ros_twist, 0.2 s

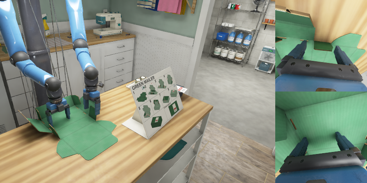R 489 -174 16, 7 0 -100, -2 100 0, 93. L 566 -11 54, 10 -10 -99, 99 3 10, 94. Base. Camera 1361 -560 711, -56 67 -48, 74 67 8

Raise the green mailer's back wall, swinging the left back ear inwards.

right_twist: {linear: {x: 0.000, y: 0.000, z: 0.000}, angular: {x: 0.00, y: 0.00, z: 0.00}}
right_gripper: {position: 0.094}
left_twist: {linear: {x: -0.045, y: 0.000, z: -0.009}, angular: {x: 0.00, y: 0.00, z: 0.00}}
left_gripper: {position: 0.094}
cmd_vel: {linear: {x: 0.000, y: 0.000}, angular: {z: 0.00}}
